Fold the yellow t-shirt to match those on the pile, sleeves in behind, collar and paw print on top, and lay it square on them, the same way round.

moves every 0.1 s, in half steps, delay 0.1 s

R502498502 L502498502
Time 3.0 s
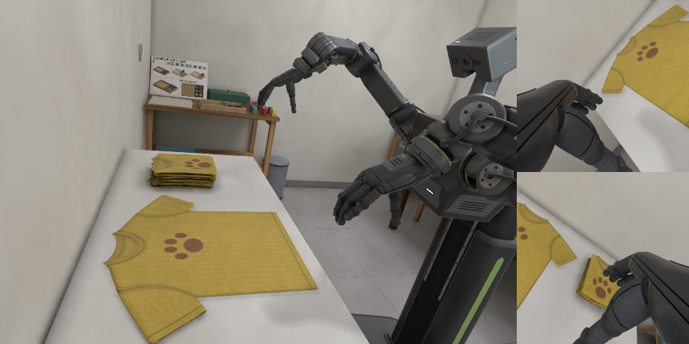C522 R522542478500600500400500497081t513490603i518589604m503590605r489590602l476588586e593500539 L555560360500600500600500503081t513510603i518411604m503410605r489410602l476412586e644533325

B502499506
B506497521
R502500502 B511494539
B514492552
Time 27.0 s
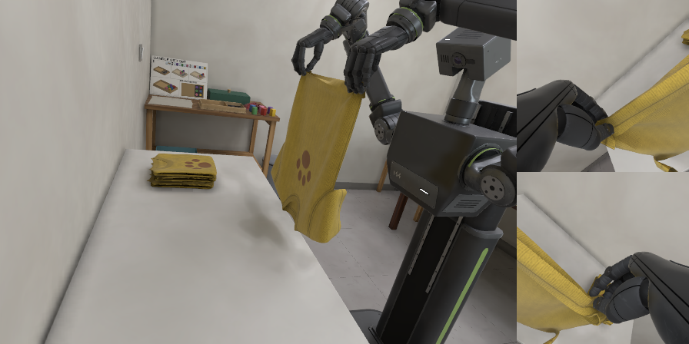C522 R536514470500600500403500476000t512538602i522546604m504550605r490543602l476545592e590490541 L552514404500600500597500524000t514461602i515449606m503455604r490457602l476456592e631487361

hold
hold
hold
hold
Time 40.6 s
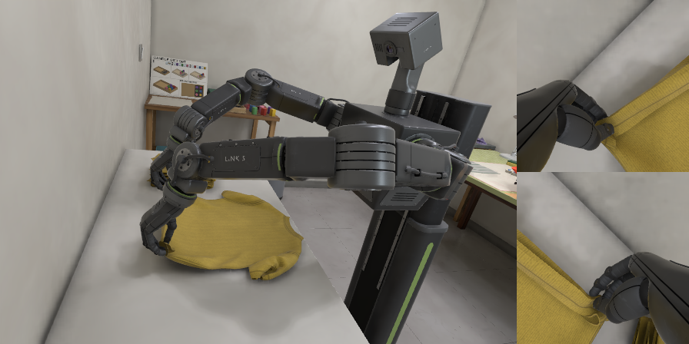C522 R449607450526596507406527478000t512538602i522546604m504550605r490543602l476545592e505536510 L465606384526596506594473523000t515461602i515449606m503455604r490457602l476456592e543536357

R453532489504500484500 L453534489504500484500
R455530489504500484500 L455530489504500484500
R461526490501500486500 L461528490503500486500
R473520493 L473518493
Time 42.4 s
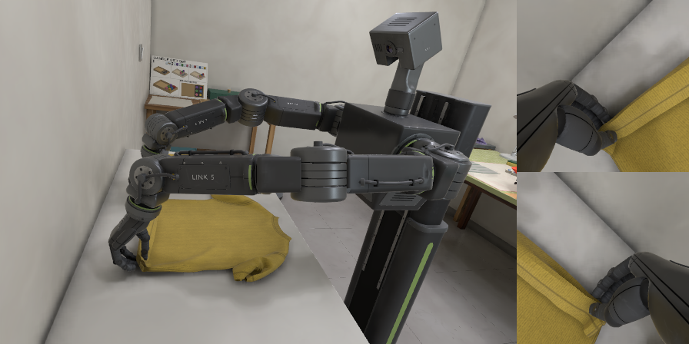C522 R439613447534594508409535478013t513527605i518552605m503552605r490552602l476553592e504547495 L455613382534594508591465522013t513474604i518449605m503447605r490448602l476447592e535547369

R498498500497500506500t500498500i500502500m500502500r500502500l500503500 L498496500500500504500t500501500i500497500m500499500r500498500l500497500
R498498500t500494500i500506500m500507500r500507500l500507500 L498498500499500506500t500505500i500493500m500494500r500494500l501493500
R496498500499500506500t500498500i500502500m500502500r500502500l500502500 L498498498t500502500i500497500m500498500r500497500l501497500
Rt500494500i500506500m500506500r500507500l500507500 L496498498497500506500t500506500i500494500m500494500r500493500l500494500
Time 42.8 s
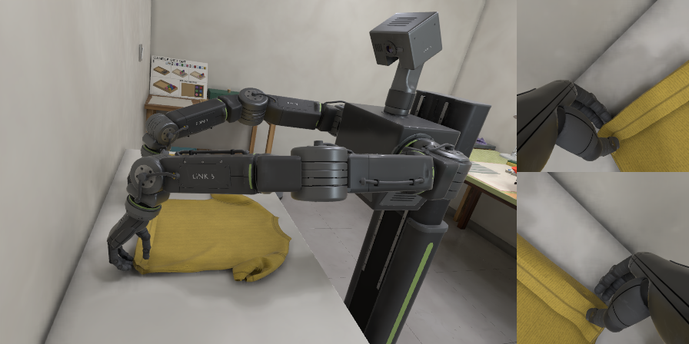C522 R438613447532595507408532478023t513522605i517557605m503557605r490557602l477559592e504547495 L454613382531595508592468522023t512478604i518443605m503443605r490443602l477441592e535547369

R498496500499500506500t500498500i500501500m500502500r500502500l500502500 Lt500502500i500498500m500498500r500498500l500498500
R498496500499500506500t500493500i500506500m500507500r500507500l500507500 L496498500497500506500t501507500i500494500m500493500r500494500l500494500
R496496502t500498500i500501500m500501500r500501500l500501500 L498498500499500506500t501502500i500498500m500498500r500498500l500498500
R496498500499500506500t500493500i500507500m500506500r500506500l500506500 L498498500499500506500t500507500i500493500m500493500r500493500l500493500
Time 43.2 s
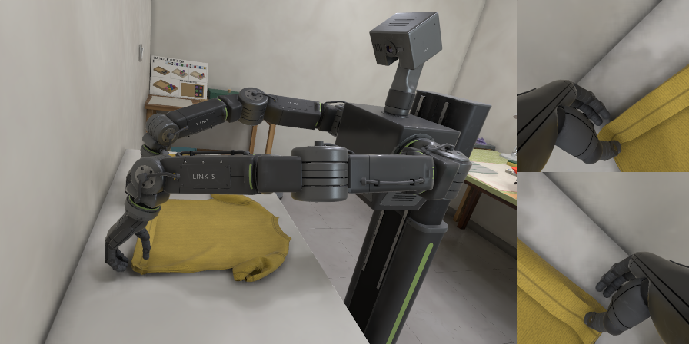C522 R437613447529595507407530478033t513517605i518562605m503562605r490563602l476564592e504547496 L453613381529595507593470522034t513483604i518438605m503437605r490437602l477435592e535547369

R496498500t500498500i500502500m500501500r500501500l500501500 L498498500t500502500i500498500m500498500r500498500l500498500
R496498500497500506500t500493500i500507500m500507500r500507500l501507500 L496496500499500506500t500507500i500493500m500493500r500493500l500493500e497496508
Ri500506500m500506500r500506500l501504500 L496496500
Rt500495500i500505500l501504500 Li500496500
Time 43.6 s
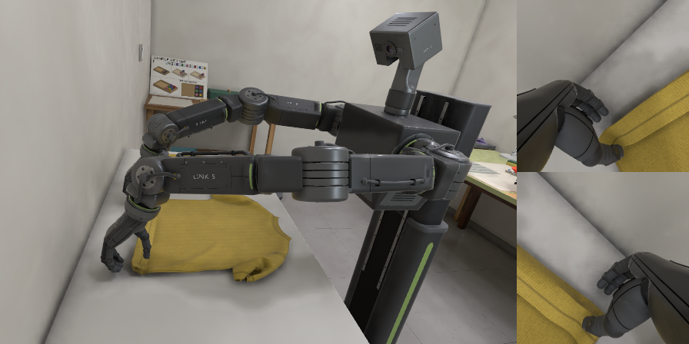C522 R436612447527596507406527477043t513512605i518567605m503567605r489568602l477570592e504547496 L452613381526596506594473522044t513489604i518432605m503432605r490432602l477429592e535546369

R502498500500500502500m500502500l500502500
Ll500499499
hold
Ll500500499
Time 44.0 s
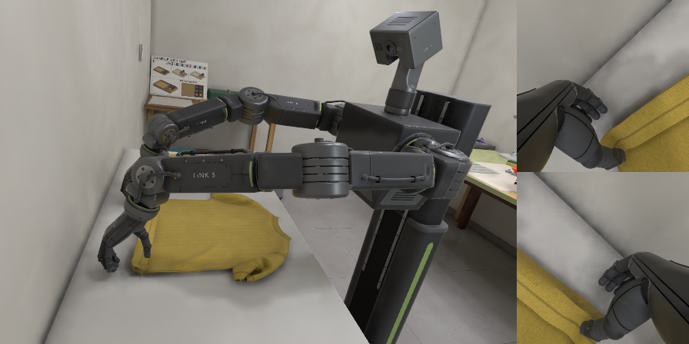C522 R435612447526596506406526477050t512508605i518571605m503571605r489571602l477573592e504547496 L451612381526596506594474522050t513492604i518430605m503429605r490429602l477427592e535546369

hold
Ll500501500
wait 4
R498488500497500510500t500498500i500502500m500502500r500502500l500502500 L498490498497498510500t500502500i500498500m500498500r500498500l500498500
R494478499496500520500t500497500m500503500 L492480497494498519500t500503500i500497500l500497500
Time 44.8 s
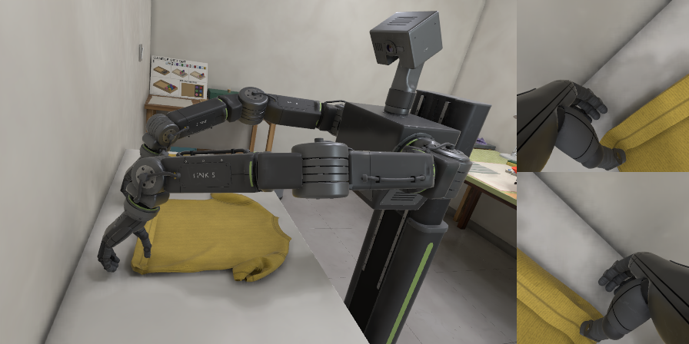C522 R435612447525597506406526477050t512508605i518571605m503571605r489571602l477573592e504546496 L451612381526596506594474522050t513492604i518430605m503429605r490429602l477427591e535546369

R494466499493500525500i500502500r500502500 L492468497493500525500m500498500r500498500
R498460500493498527500m500501500l500501500 L498460498493500527500
R504454500493498525500 L504454500493500525500
R508450501493500523500 L508450501495500524500
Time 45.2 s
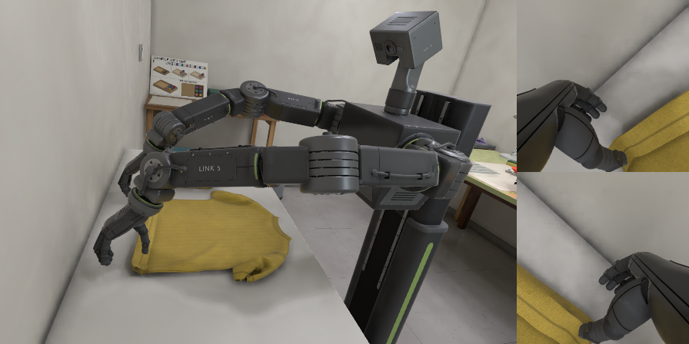C522 R434607446511599503404512476055t512505605i518573605m503573605r489573602l477575592e504541502 L450607380512599502596488524055t513494604i518427605m503427605r490427602l477425591e538540364

R512446501494500519500e507454527 L510446503496500522500
R514446503494500517500 L514446503496500518500
R518446504497500512500 L518446504497500512500e520460484
R519450506497500508500 L519450506499500508500
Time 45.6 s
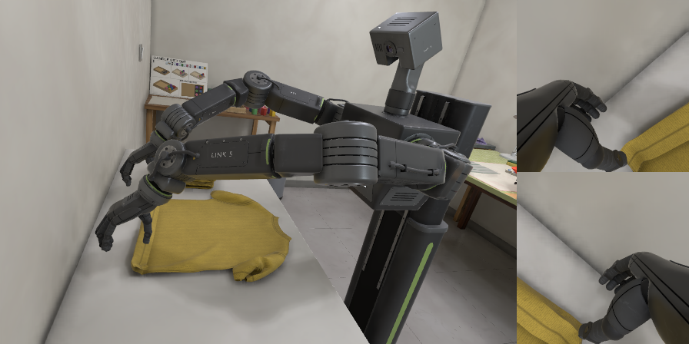C522 R435600446502600501403502476055t512505605i518573605m503573605r489573602l477575592e505535506 L450601381502600500597498524055t513494604i518427605m503427605r490427602l477425591e540536361

R518462504500500504500 L518464504
L512478503500500502500
hold
hold
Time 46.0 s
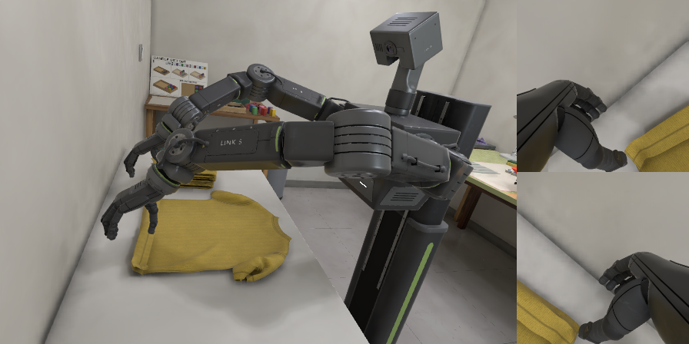C522 R437595447500600500403500476055t512505605i518573605m503573605r489573602l477575592e506530509 L452595381500600500597501524055t513494604i518427605m503427605r490427602l477425591e543530359

R502498502
hold
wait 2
R520502502500500498500 L519502510500500498500
R540506504500500496500 L536506518500500496500
